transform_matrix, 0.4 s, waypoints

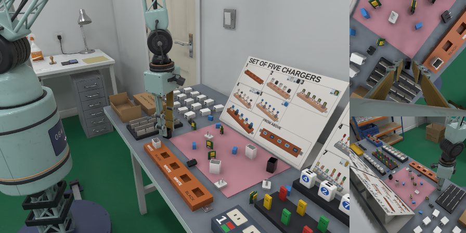R 567 -12 41, 0 0 -100, -61 -79 0, 37. Base. Camera 573 -895 536, 3 89 -45, 100 -6 -5
matrix: 0.795 -0.607 0.000 0.567 -0.607 -0.795 0.000 -0.012 0.000 0.001 -1.000 0.041; gripper: 0.037
base: 0.000 0.000 0.000

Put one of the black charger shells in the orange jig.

matrix: 0.795 -0.607 0.002 0.567 -0.607 -0.795 -0.001 -0.012 0.002 -0.001 -1.000 0.041; gripper: 0.000
